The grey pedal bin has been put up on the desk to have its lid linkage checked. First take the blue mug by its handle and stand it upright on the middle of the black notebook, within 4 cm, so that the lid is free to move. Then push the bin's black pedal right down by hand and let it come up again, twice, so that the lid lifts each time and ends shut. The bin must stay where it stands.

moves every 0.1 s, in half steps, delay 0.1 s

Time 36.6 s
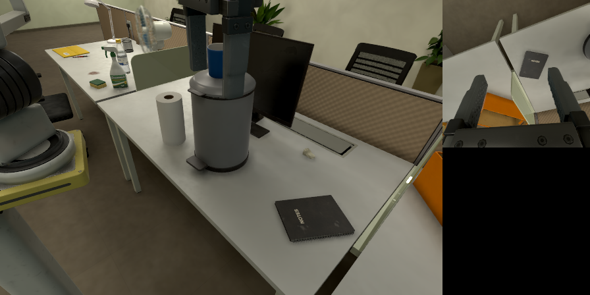C537 R501528310500600500453500588068

hold
R503502510500494500500
R507504526500484500500
R511508544500474500500
R513510556500468500500
R515510564503464501500
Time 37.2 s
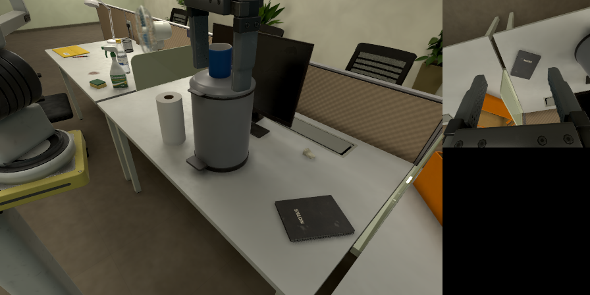C537 R503530317500600500442500581068

R516510566503462501500
R516510566500462500500
R516510566500462500500
R518510565503460501500
R519510567503460501500
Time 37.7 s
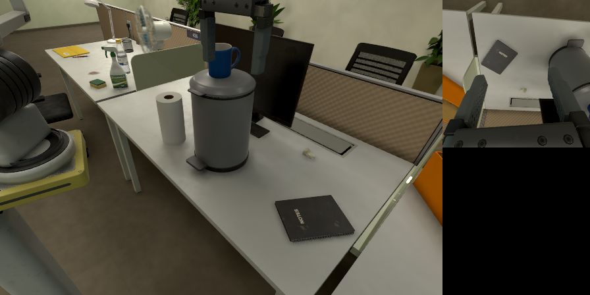C537 R507532334499600500417499556068

R516510566502462499500
R516510566500462500500
R516512566500462500500
R515512564503462501500
R515512564503462501500
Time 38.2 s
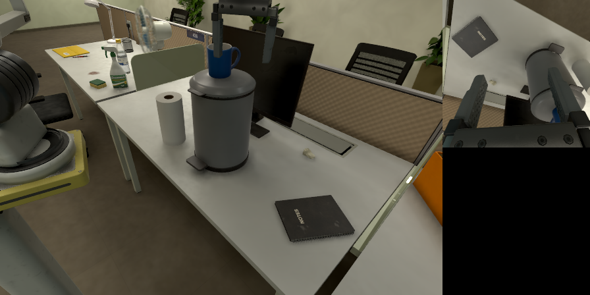C537 R511535352499600501403498524068

R513512565500462500500
R513512565500462500500
R515512564502462499500
R515512564503462501500
R512512563503460501500
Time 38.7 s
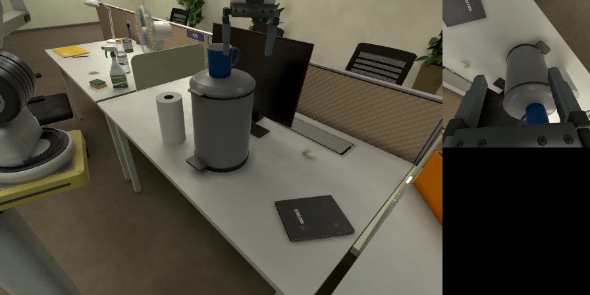C537 R515538369498600501401498489068

R511514564500460500500
R512514563500462500500
R512514563502462499500
R510514563503462501500
R510514563503462501500
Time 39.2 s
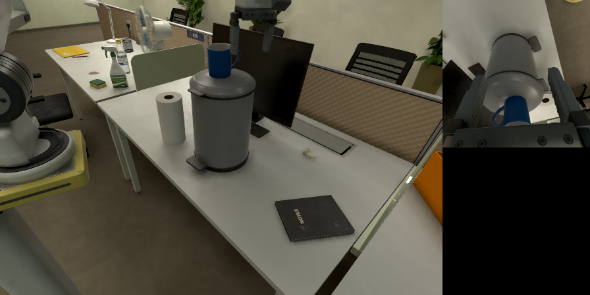C537 R518542386497600501411498454068

R510514563500462500500
R510516563500462500500
R510516563503462501500
R509516561503462501500
R507516562500462500500
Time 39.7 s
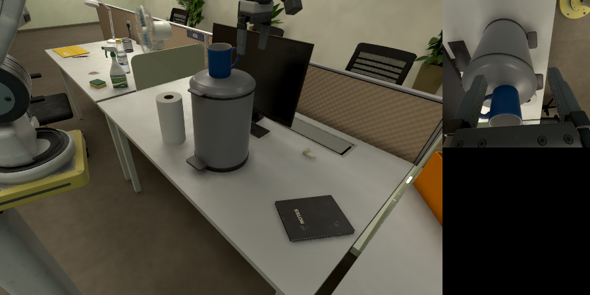C537 R520546402496600501432498427068

R507518562500462500500
R507518562502462499500
R504518561503462501500
R503518559501460502500
R503518559500460500500
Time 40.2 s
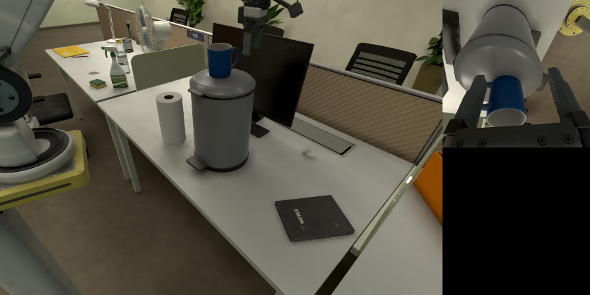C537 R522550419495600500462498408068

R503520559502462499500
R502520560502462499500
R501522558501462502500
R500522556501462502500
R500522556502462499500
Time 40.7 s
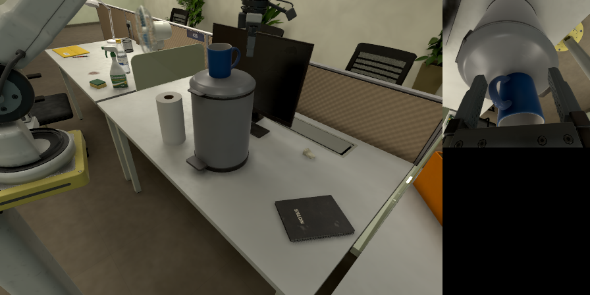C537 R522556434495600499497499400068

R500520552502466499500
R497518542500470500500
R498514530500478500500
R498510519500486500500
R498504510
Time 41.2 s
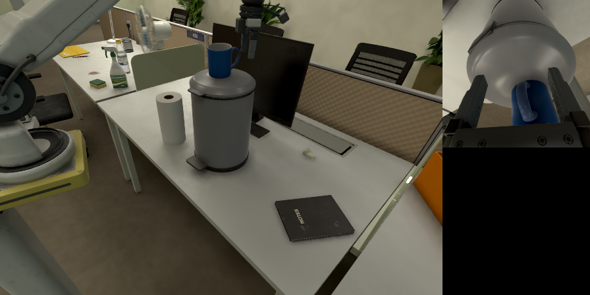C537 R522560445496600498523499403068

R500502504
hold
R500500500
hold
R497500499502498499496
R491508496503494501500
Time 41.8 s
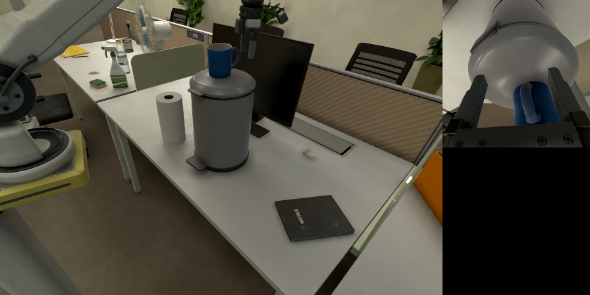C537 R522561446496600498525499403068

R483516493501488502489
R474524489501484502500
R469524487502482499497
R471522488502484499500
R479516490503486501500
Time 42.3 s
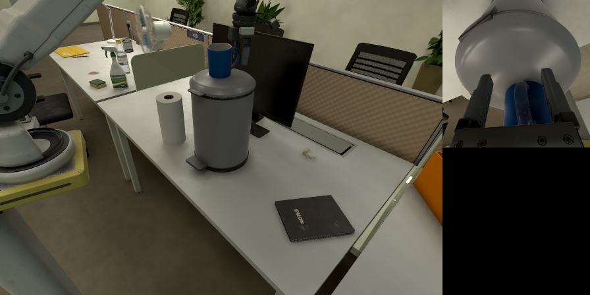C537 R516566444496600499537501407054

R487510493
R494506496500496500500
hold
hold
R500500500500500500460
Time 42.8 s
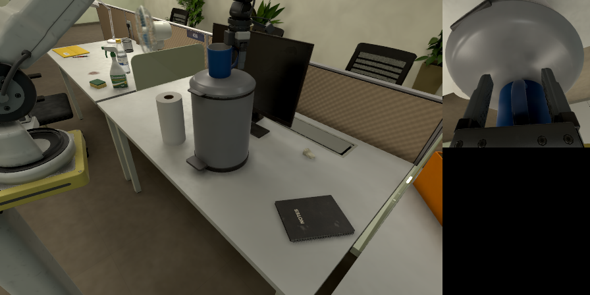C537 R513568443496600500542502409054

R500500500500500500460
R500500500500500500460
R500500500500500500476
hold
hold
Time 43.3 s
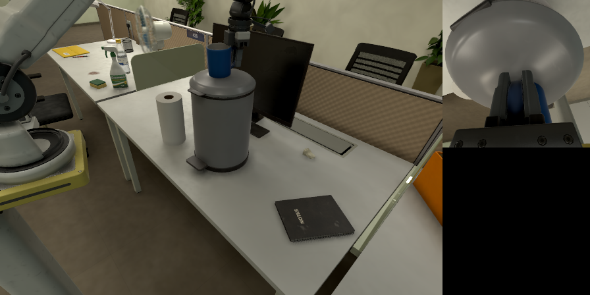C537 R513568442496600500542502409013

R504486498
R506472495
R508466489
R509474486
R506484490
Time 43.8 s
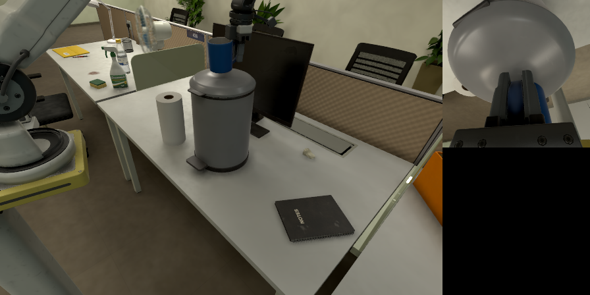C537 R515563441496600500542502409013

hold
R500498500
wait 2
R507498492501506502500
R516496483501512502500
R529492469498520501500
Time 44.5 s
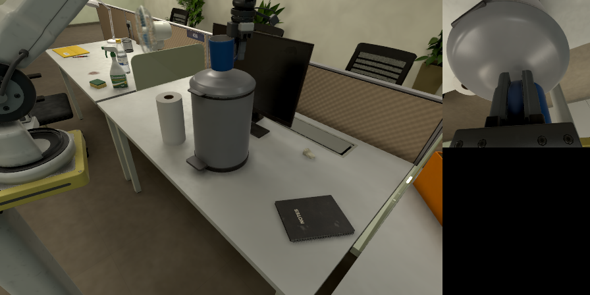C537 R516562440496600500540502409013

R541490457498528501500
R550492448501534502500
R554494443501538502500
R553496441501540502500
R552500440500540500500
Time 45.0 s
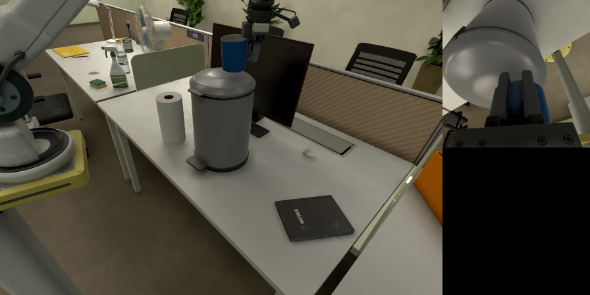C537 R527560428495600502515503401013

R550504440500540500500
R549508441499540503500
R546510445501540502500
R543514444501540502500
R541520443501540502500
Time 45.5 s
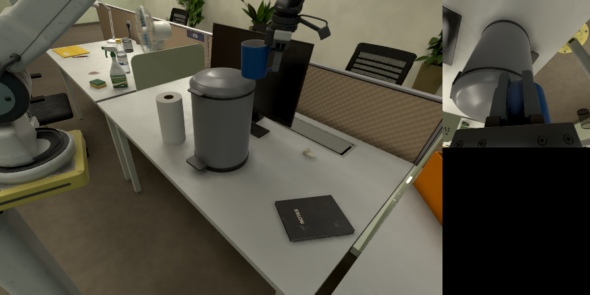C537 R540561413495600504478503402013

R541524443501540502500
R538530447500538500500
R535536446500538500500
R531540446501540502500
R529544447501540502500
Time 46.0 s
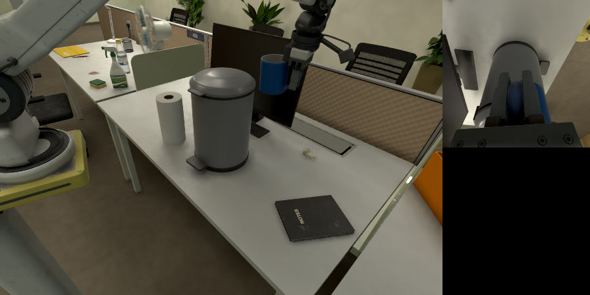C537 R550569398496600506445503416013

R527554448501540502500
R523560448501540502500
R519566450501540502500
R516572452500538500500
R513580451500538500500
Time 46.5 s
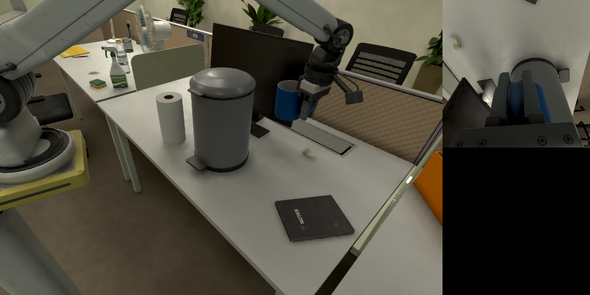C537 R557583385498600508418503442013

R509584452501540502500
R509584452501540502500
R509584452501540502500
R510582454501540502500
R510580454502540499500
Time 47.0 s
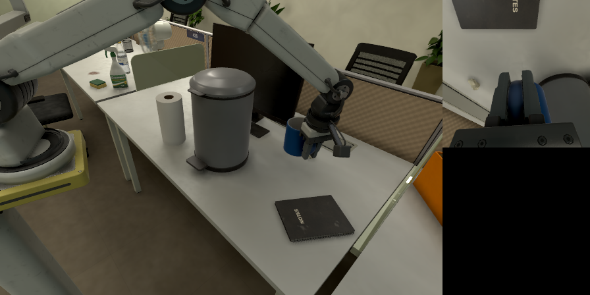C537 R560606372500600508403502475013

R511578456502538499500
R511576456501538502500
R511574461501540502500
R512570462500540500500
R513562469500540500500
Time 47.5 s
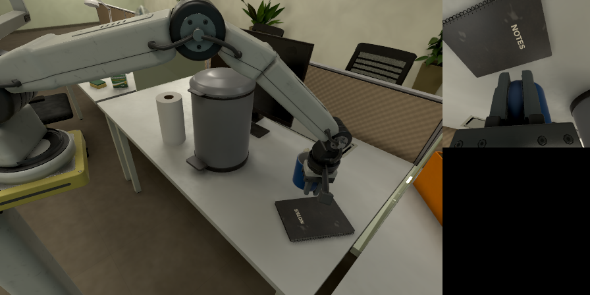C537 R563627360502600509401501512013

R513554473502538499500
R513554477502534499500
R511556483501528502500
R506548490501516502500
R503534496
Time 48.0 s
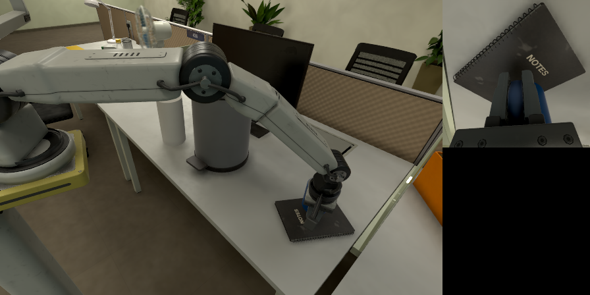C537 R566643353504600508410500543013

R502518499
R500506500501500497500
hold
hold
hold
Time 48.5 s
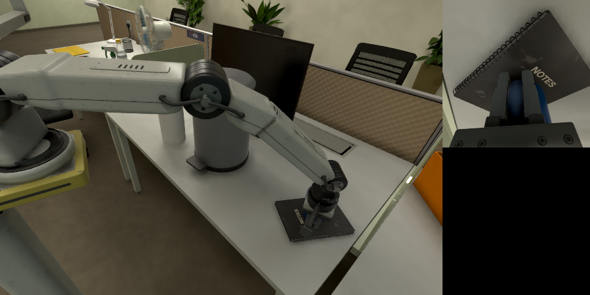C537 R566648353505600508411501545013

R500500500
R500506500
R500508500
R500508500
R500506500
R500506500
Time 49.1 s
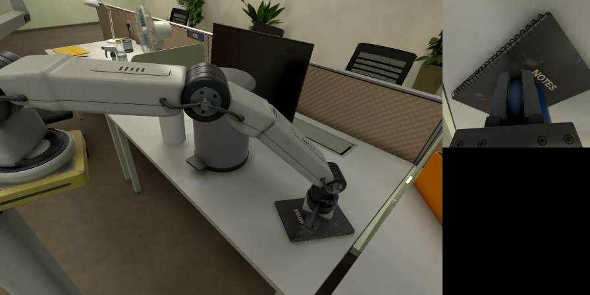C537 R566649353505600508411501545013

R500506500
R500498500
hold
hold
hold
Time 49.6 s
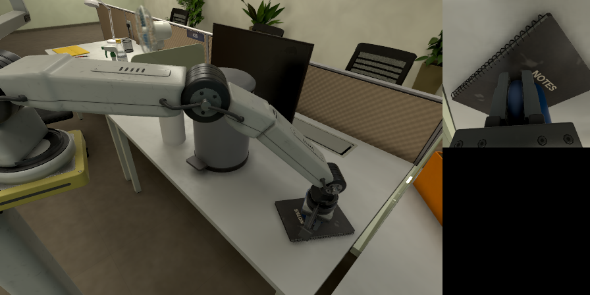C537 R566649353505600508411501545013

hold
hold
R500500500500500500540
R500500500500500500540
R500500500500500500531
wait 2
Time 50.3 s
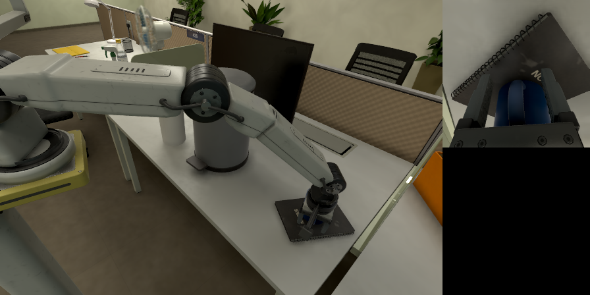C537 R566649353505600508411501545055

hold
R495492489
R486480478
R476466467
R463456467502502499500
R448460491504504498500
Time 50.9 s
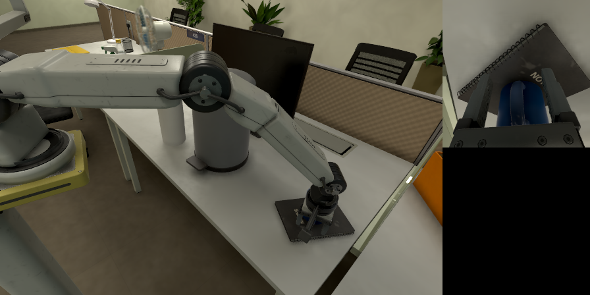C537 R564645349505600508411501545055

R435468522504504498500
R427476551504506498500
R421480565503506496497
R418484572500508496500
R416486572499510494494
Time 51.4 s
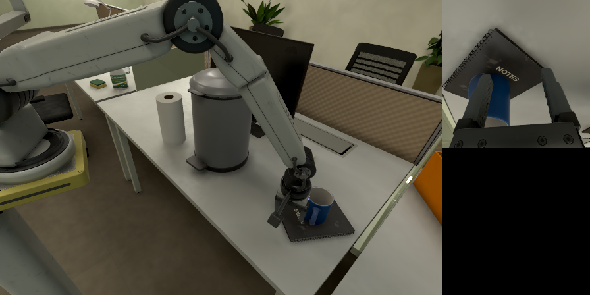C537 R547637356508599511413502549052

R415490571498510492500
R417492570497510490492
R418492572501510488500
R421494570503510489489
R446496548504506494500
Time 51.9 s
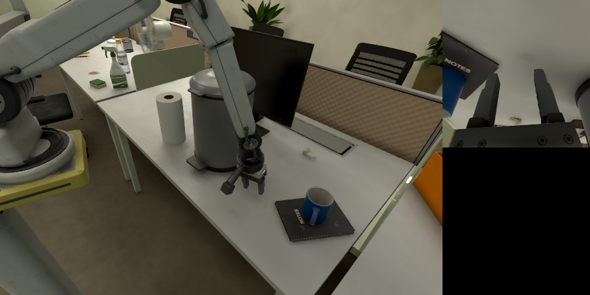C537 R525634374518598508418510557038

R473498527504504498500
R487500514502502499500
R493500508
hold
hold
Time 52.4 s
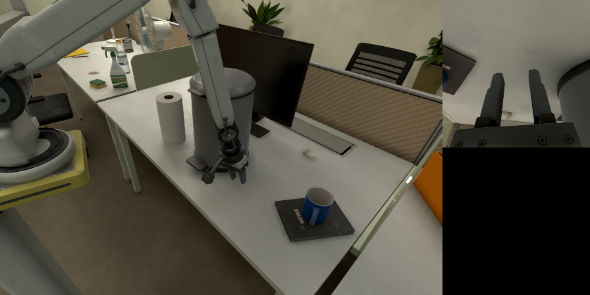C537 R516634382521597510421511560027

R500500500
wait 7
R486500512502502499497
R467500524503504496500
R449498537504504495500
R438498550509506495486
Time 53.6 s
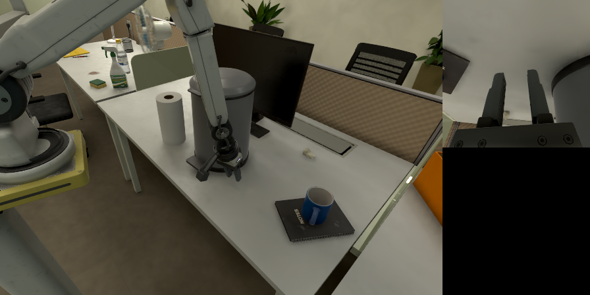C537 R512634385523597511422512562024

R426500561512508496500
R416500568515508494496
R414502573518506495500
R417506574521504498495
R427512569522502500500
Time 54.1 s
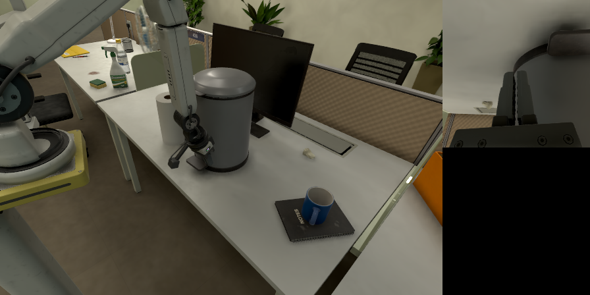C537 R491634402528594521426507567000

R442518561521502501500
R461530551514502502500
R478542545510500502500
R490540530
R496532513503500501500
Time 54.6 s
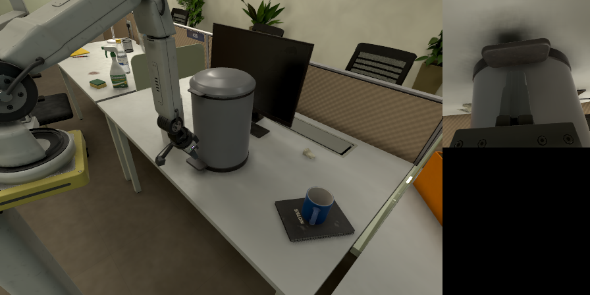C537 R480641416528590534427497568000

R498520505
hold
hold
hold
R501508497
R501518497
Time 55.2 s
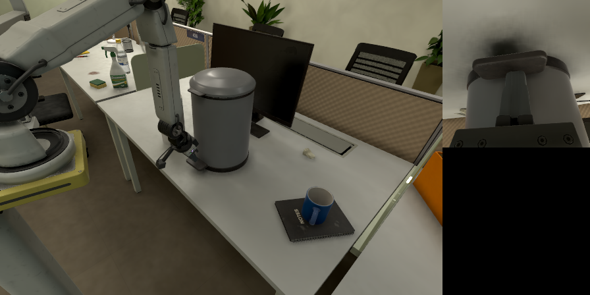C537 R479645417528590534427496569000

R499522498
R497522499
R497530499
R497532499
R499532498
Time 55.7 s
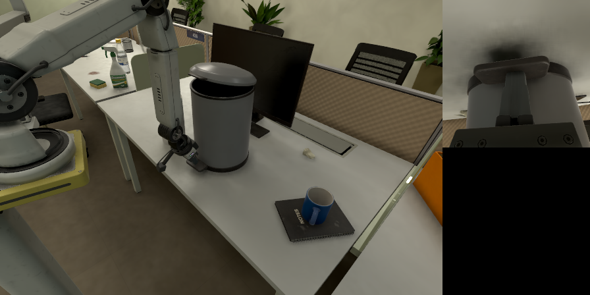C537 R479648417528589535427496569000

R499528498
R499526498
R497522499
R497520499
R497518499
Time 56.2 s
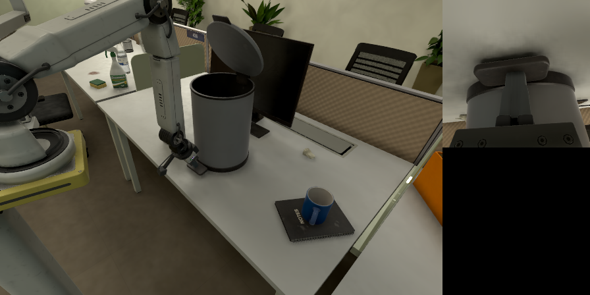C537 R479652417528589535427496569000

R496518497
R496518497
R496522497
R495524496
hold
hold
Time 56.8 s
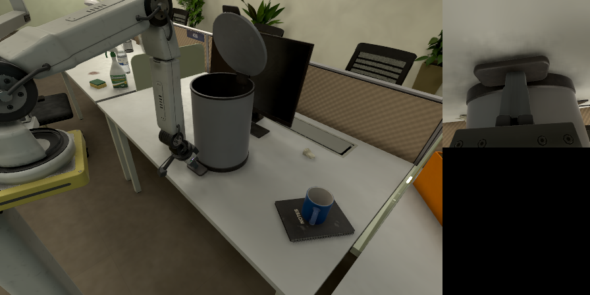C537 R479653417529589535427496569000

R495526496
R495528496
R495530496
R495532496
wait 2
R495524496
R496514497
R496506497
R496498497
R497490499
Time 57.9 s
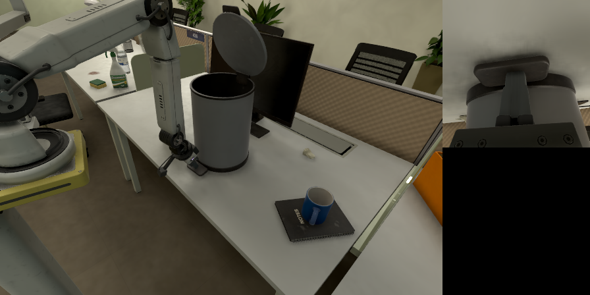C537 R479653417528589535427496569000

R500484500
R501486502
R501488502
R501488502
R501490502
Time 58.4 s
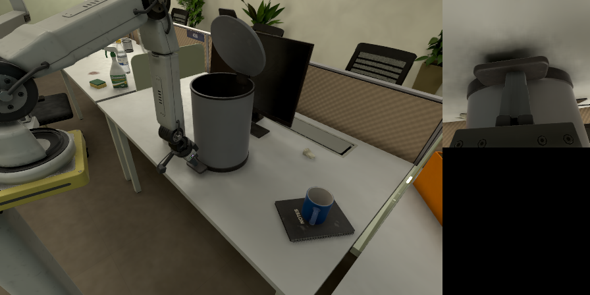C537 R479649417528590534427496569000

R500492500
R500492500
R500492500
R501494502
R501496502
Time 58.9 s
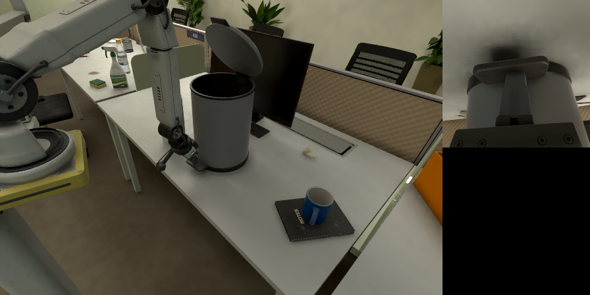C537 R479647417528590534427496569000

R500496500
R500496500
R500496500
R500496500
hold
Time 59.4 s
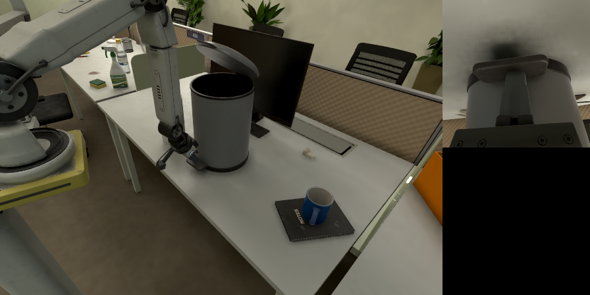C537 R479646417528590534427496569000

hold
hold
hold
hold
hold
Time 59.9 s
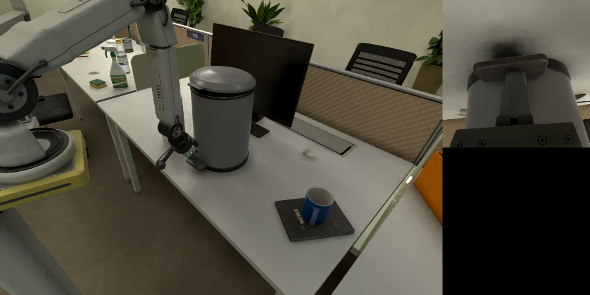C537 R479646417528590534427496569000

hold
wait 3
R500508500
R499516498
R499520498
R498526496
